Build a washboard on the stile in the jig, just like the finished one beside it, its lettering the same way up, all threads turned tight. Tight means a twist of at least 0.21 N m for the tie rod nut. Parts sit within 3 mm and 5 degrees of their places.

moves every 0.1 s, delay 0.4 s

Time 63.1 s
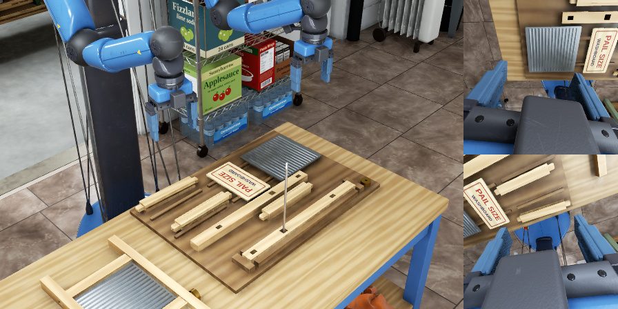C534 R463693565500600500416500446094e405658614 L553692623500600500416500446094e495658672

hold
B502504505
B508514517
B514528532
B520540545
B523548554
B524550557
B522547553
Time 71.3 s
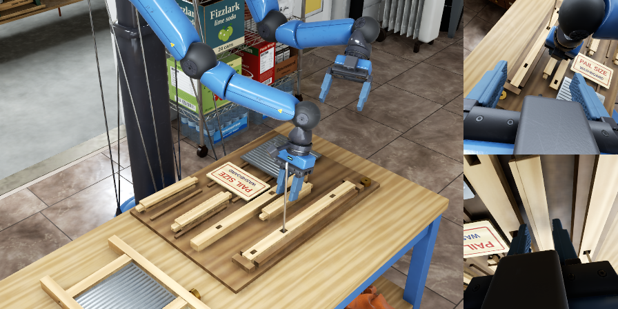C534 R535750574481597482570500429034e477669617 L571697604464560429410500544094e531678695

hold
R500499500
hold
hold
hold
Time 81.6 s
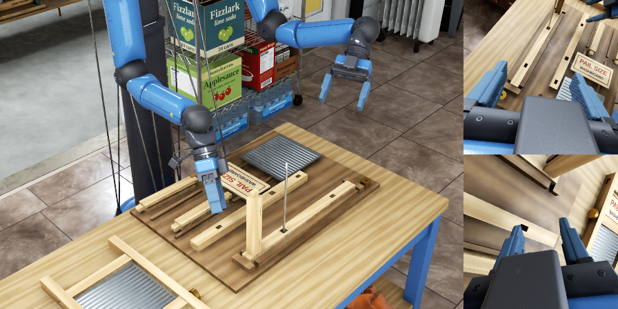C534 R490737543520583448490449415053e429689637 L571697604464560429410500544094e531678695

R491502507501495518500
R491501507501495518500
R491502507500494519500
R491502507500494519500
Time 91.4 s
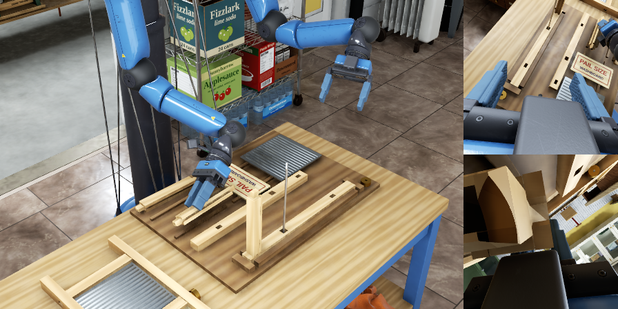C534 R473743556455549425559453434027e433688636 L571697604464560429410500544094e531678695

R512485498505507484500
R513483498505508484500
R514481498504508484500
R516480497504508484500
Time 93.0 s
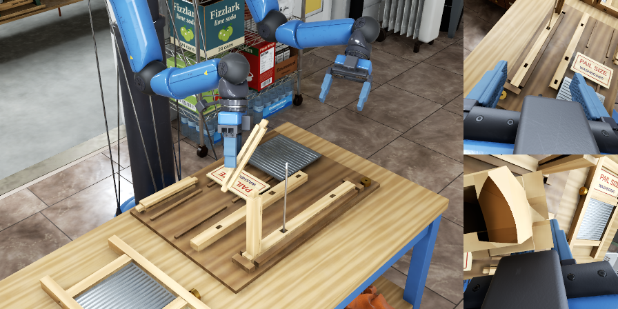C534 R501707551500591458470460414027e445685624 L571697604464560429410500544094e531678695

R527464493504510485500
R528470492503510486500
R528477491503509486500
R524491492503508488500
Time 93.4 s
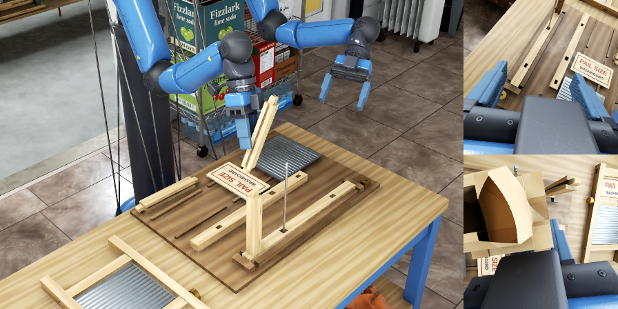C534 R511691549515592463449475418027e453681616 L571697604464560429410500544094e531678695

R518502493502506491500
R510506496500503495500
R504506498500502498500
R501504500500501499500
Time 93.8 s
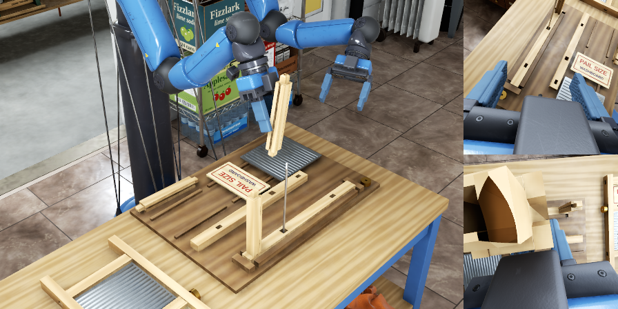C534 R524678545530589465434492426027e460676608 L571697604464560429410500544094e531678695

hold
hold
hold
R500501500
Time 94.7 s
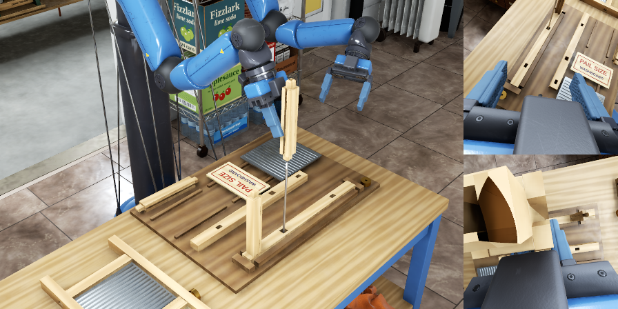C534 R529680543535586464428500430027e461676608 L571697604464560429410500544094e531678695

R500505500
hold
R500501501
hold
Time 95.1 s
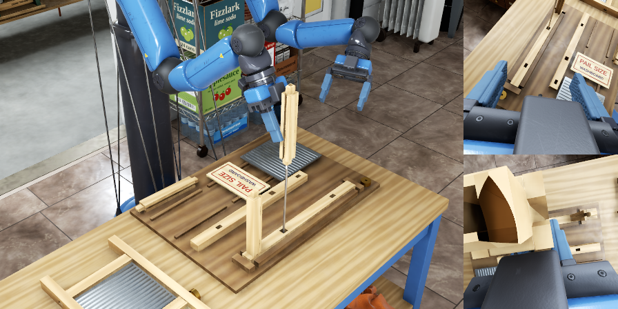C534 R529684543535586464428500430027e459677609 L571697604464560429410500544094e531678695

hold
hold
R499505500
R499513500
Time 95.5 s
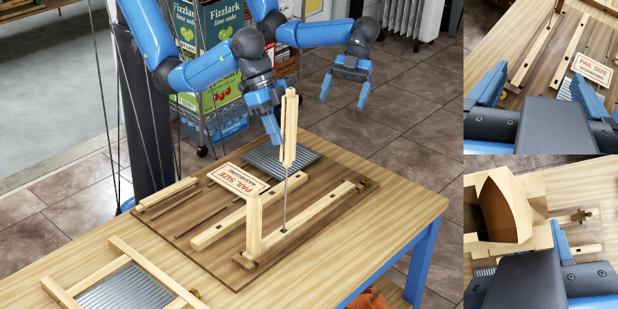C534 R529685543535586464428500430027e459677610 L571697604464560429410500544094e531678695

R500525500
R500535500
R500541500500500501500
R500543500
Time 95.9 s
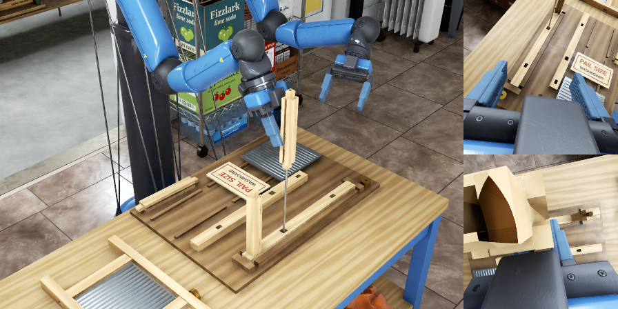C534 R529687543535586464428500430027e458677610 L571697604464560429410500544094e531678695

R499543501
R499543501
R499543500
R500542500
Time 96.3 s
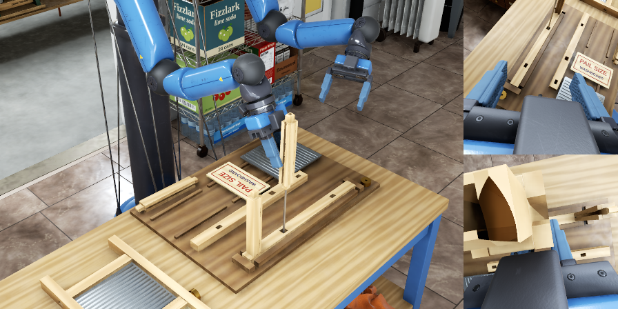C534 R529704543534587464428499430027e455680614 L571697604464560429410500544094e531678695

R499539500
R499534501
R500526500
R500518500
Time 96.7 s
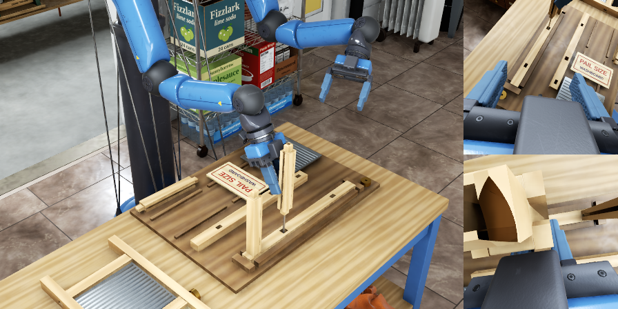C534 R529723543534587464428500430027e451682617 L571697604464560429410500544094e531678695

R499511500
R499505500
R500501500
R500501500
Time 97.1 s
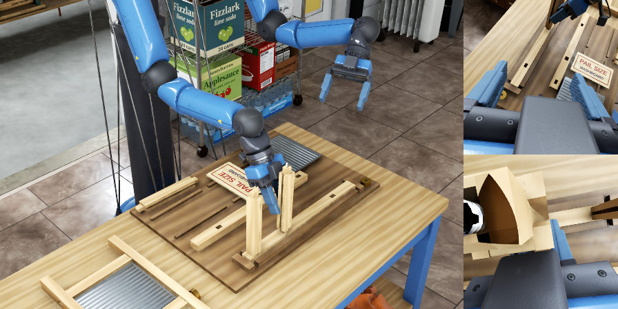C534 R529738543534587464428500430027e450683618 L571697604464560429410500544094e531678695

hold
hold
R500501500500500500523
hold
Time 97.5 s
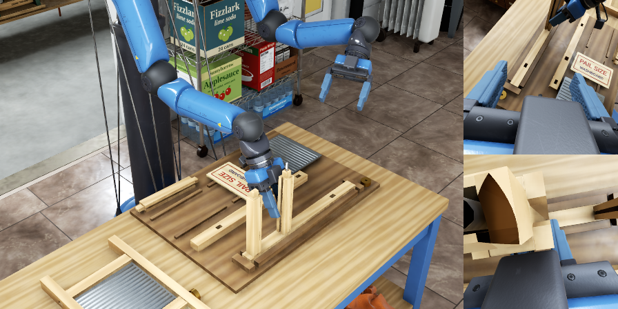C534 R529740543535587464428500430027e450683618 L571696604464560429410500544094e531678695

hold
hold
hold
hold
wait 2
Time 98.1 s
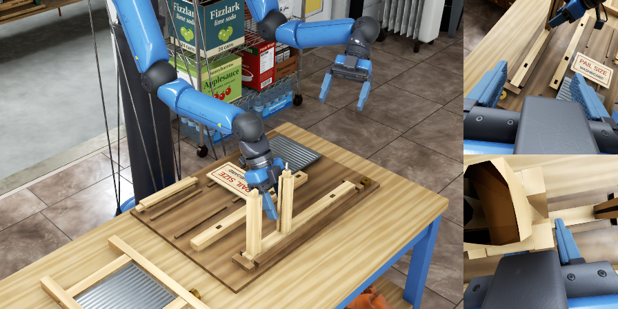C534 R529740543535587464428500430048e450683618 L571697604464560429410500544094e531678695

R497495502
R495490505500499501500
R490486508500498503500
R484485511500496505500
R479490512501493508500
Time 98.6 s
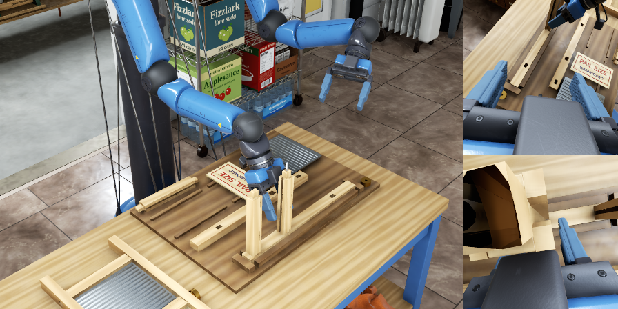C534 R529740543535587464428500430050e450683618 L571697604464560429410500544094e531678695

R476497512501491512503
R475502511500489514500
R474504511501488514500
R473505511501488514500
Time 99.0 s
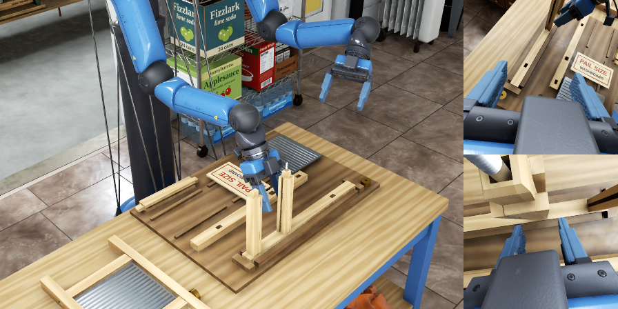C534 R525734546532588465431497428050e447684621 L571697604464560429410499544094e531678695

R473504511500488515500
R473504511501488515500
R473504511501489515500
R473503511500489515500
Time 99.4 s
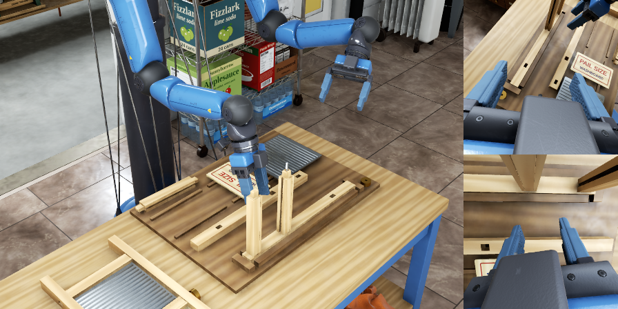C534 R514734551519594471446485417053e444685623 L571697604464560429410500544094e531678695

R474503511500488514500
R473503510501488515500
R473503510501489515500
R473503510501489514500
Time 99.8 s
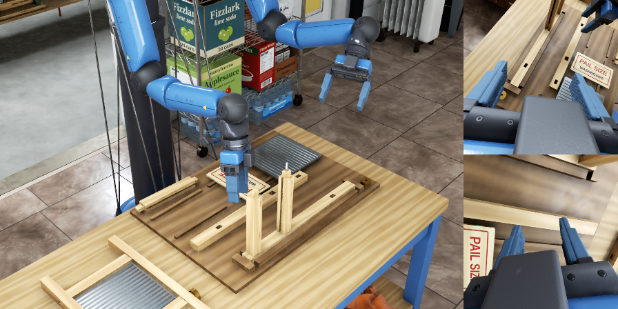C534 R501736556503596474466476409053e441686626 L571697604464560429410500544094e531678695

R473503510500488514500
R473503510500488515500
R473502510501488515500
R473502510501488515500
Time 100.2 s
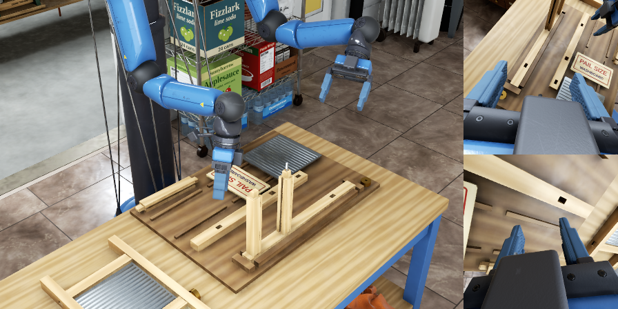C534 R489738561486595473489472405053e438687630 L571697604464560429410500544094e531678695

R474502509500488515500
R474502509500489514500
R473502510501489514500
R474502510501488515500
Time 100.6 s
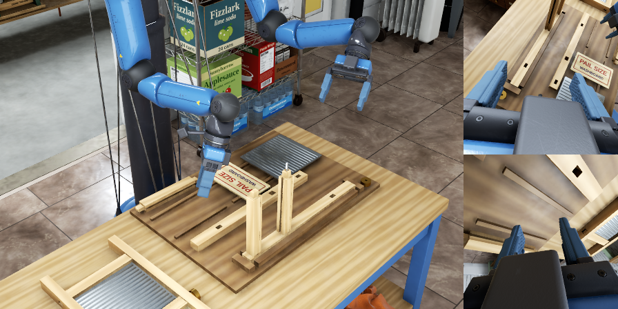C534 R477739566470591470514473405053e433688634 L571697604464560429410500544094e531678695

R474502509500488515500
R474502509500488515500
R475501509500489514500
R477501508501490513500
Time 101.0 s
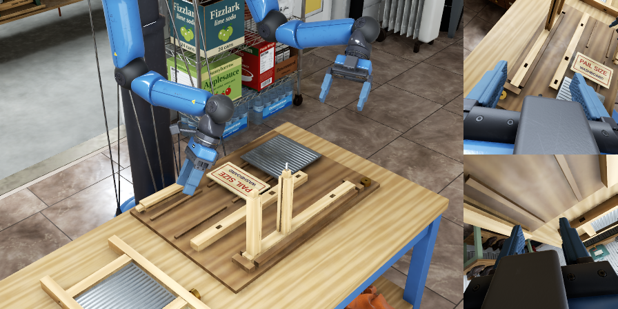C534 R465740570457583464536480409053e427689639 L571697604464560429410500544094e531678695

R479501507501490512500
R485501505500493509500
R491500503500496505500
R496500502500498502500
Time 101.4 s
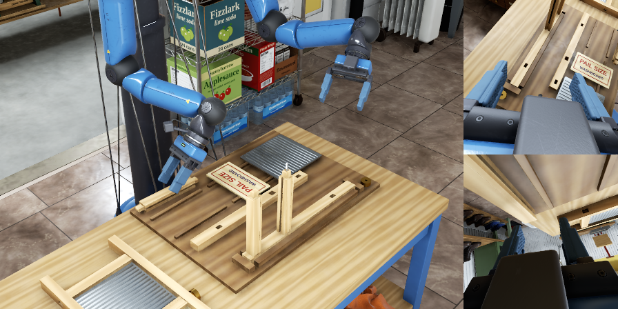C534 R454741574447572456556491418053e420689645 L571697604464560429410500544094e531678695

hold
hold
hold
R500503500
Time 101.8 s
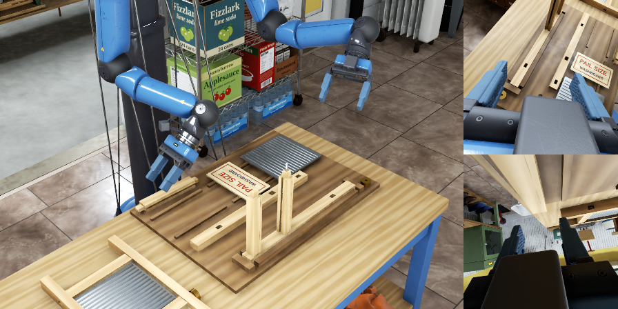C534 R447741576443565450565500424053e414688648 L571696604464560429410500544094e531678695

R500508500
R500514500
R501518500
R501518500
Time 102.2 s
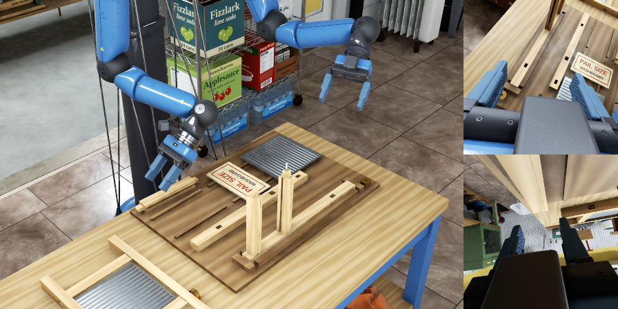C534 R447741576443564449566500425053e414688648 L571697604464560429410500544094e531678695

R500515500500500500500
R500511500
R500506500
R500502500
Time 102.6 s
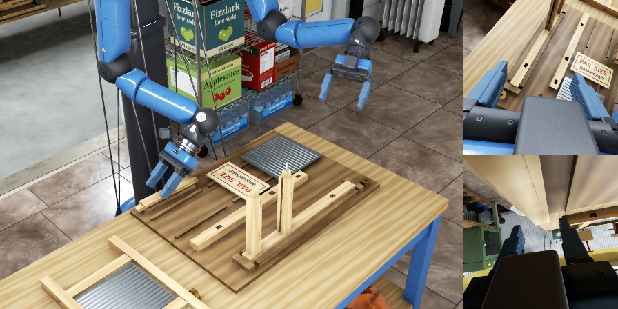C534 R447748576442564450566500425053e415688647 L571697604464560429410500544094e531678695

hold
hold
R500500500500500500465
hold
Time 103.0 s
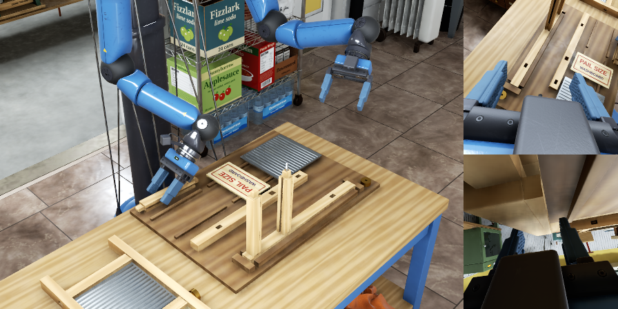C534 R447752576442564450566500425053e417688646 L571697604464560429410500544094e531678695

hold
hold
hold
hold
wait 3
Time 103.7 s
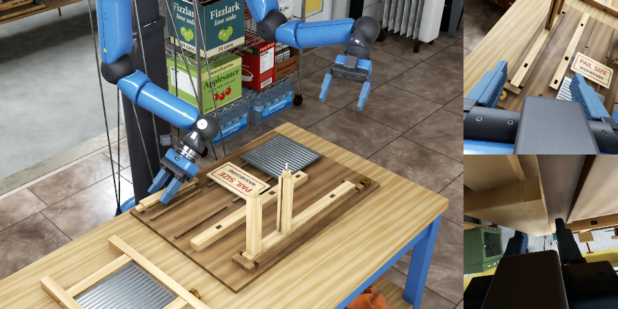C534 R447753576442564450566500425035e417688646 L571697604464560429410500544094e531678695

hold
R500495501
R501489501500501499500
R507484501500503497500
R514483501500505494500
R522487502500508491500
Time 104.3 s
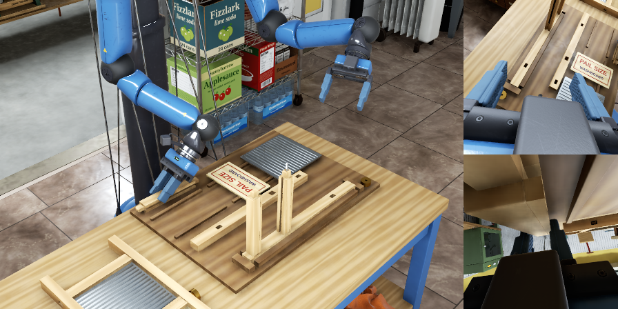C534 R447752576442564450566500425028e417688646 L571697604464560429410500544094e531678695

R528493502500511488500
R532495502499512486500
R533495503499512486500
R533494503499512486500
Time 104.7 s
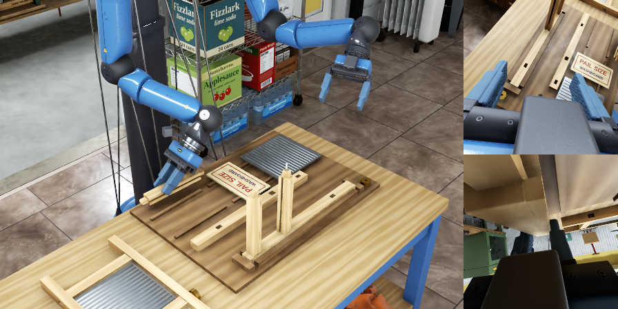C534 R451746577444568453561495421028e417688646 L571696604464560429410500544094e531678695

R534492502499512485500
R534491502499512485500
R535490502499512485500
R535489502499511485500
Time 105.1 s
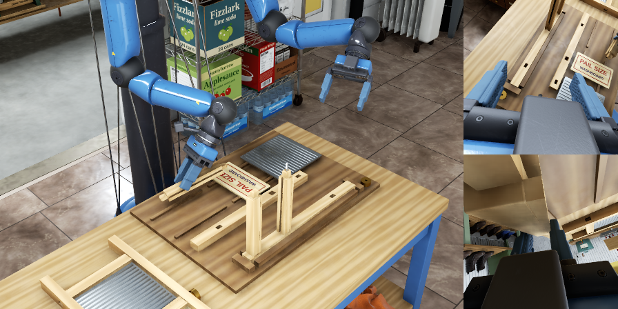C534 R466743578452579461543483411028e424689641 L571697604464560429410500544094e531678695

R535488502499511485500
R536487502499511485500
R536487501498511485500
R537487501498511485500
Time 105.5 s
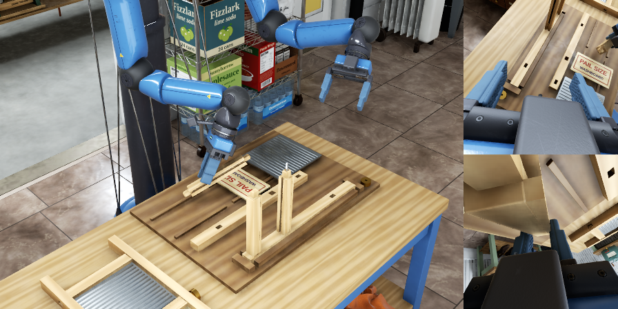C534 R482739579464588468521474406028e432689637 L571697604464560429410500544094e531678695

R537487500498511485500
R537487500498511485500
R538487501498510484500
R539488500498510484500
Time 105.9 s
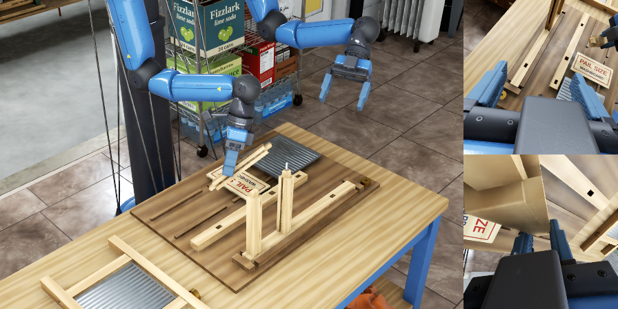C534 R498734579480593470498469405028e438688634 L571697604464560429410500544094e531678695

R539489499498510484500
R539490499498510484500
R539492500498510484500
R540494499498509484500
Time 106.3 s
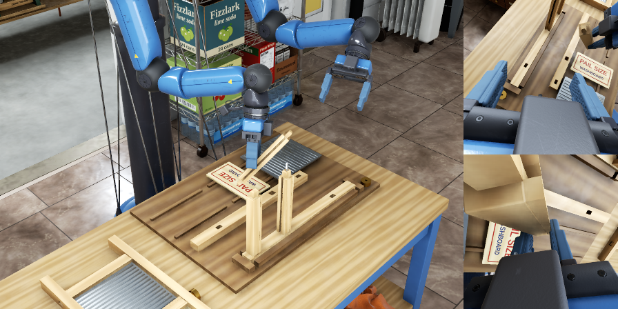C534 R515728580497595469475470408028e444687631 L571697604464560429410500544094e531678695

R539497499498509484500
R540499498498509483500
R541503498498509483500
R541507497498508483500
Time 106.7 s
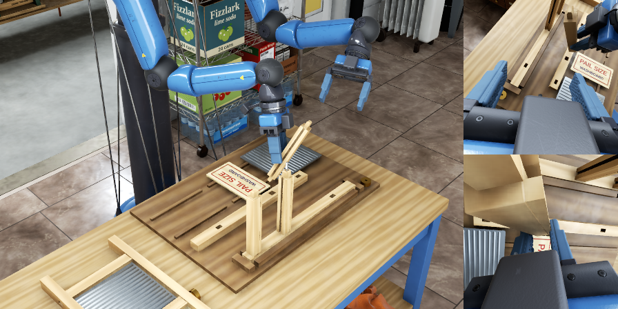C534 R533725579515593465454476415028e451685630 L571697604464560429410500544094e531678695

R539511497498508484500
R534514498499507486500
R527514498499505488500
R516511499499503493500
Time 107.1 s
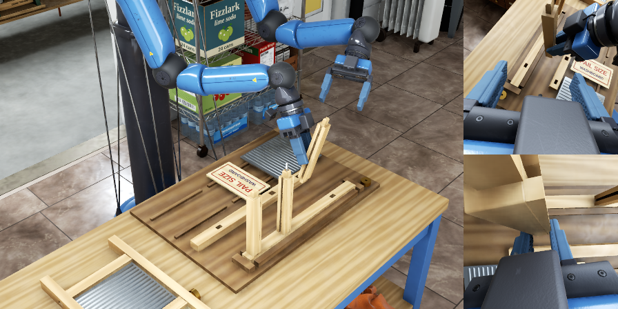C534 R551725578532586460437487423028e457683629 L571697604464560429410500544094e531678695

R506507500499501497500
R501503500
hold
hold
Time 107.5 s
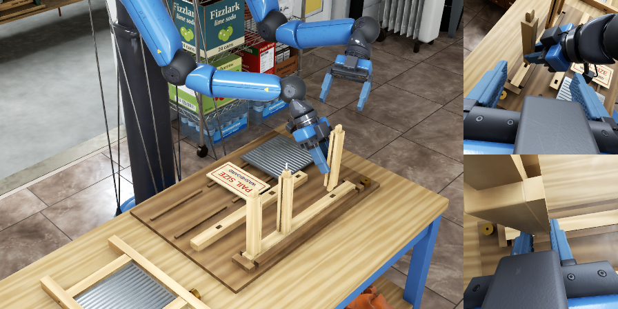C534 R565731577544578455429499430028e463680628 L571697604464560429410500544094e531678695

R499502500
R500505500
R500508500
R500510500
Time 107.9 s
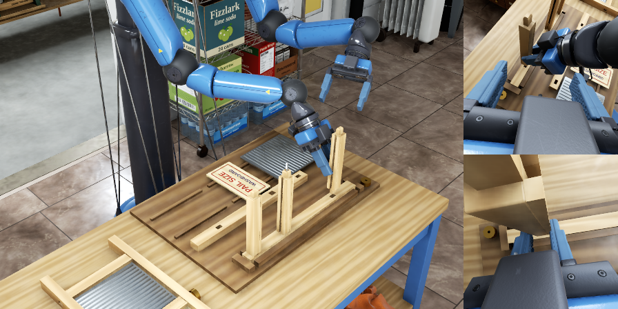C534 R566732577545577454428500430028e464680628 L571697604464560429410500544094e531678695

R499512500
R500511500
R500508500
R500504500
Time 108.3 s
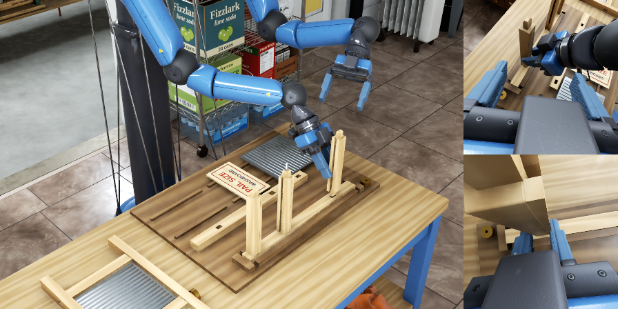C534 R566735577545577454428500430028e464680628 L571697604464560429410500544094e531678695

hold
hold
hold
R500502500501500500522
